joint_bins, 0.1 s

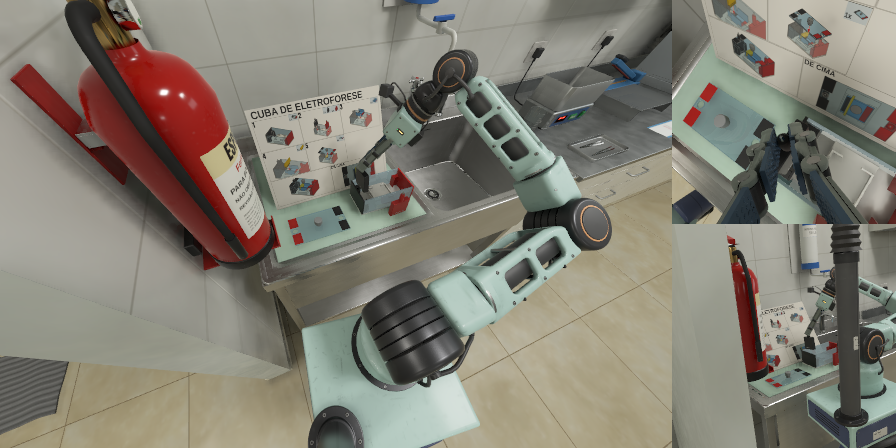R joints 80 91 119 110 115 -90 -16, 467 -83 172, 24 46 -86, 80 -59 -9, 13. Torso joints 356. Base. Camera -9 118 584, 57 -14 -81, -24 -97 0

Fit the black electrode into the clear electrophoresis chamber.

129 131 127 127 128 128 124 0 128 128 128 128
